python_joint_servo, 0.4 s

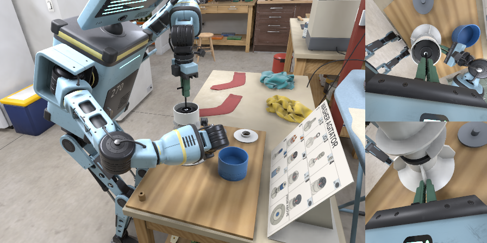R joints 88 34 -73 79 -71 88 -93, 472 -126 820, -46 48 -75, 72 69 0, 5. L joints 153 -1 -110 91 -52 73 125, 418 -68 1048, 0 0 -100, 72 -69 0, 5. Torso joints 407. Camera 698 -890 1443, -29 81 -51, 95 31 -5
right.servo_j([1.539, 0.590, -1.273, 1.385, -1.241, 1.533, -1.627])
right.gripper.move(0.005)
left.servo_j([2.672, -0.009, -1.925, 1.588, -0.907, 1.272, 2.184])
left.gripper.move(0.005)
torso.move(0.407)

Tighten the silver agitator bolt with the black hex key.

right.servo_j([1.540, 0.588, -1.274, 1.380, -1.240, 1.537, -1.632])
right.gripper.move(0.000)
left.servo_j([2.661, -0.013, -1.935, 1.593, -0.917, 1.257, 2.189])
left.gripper.move(0.000)
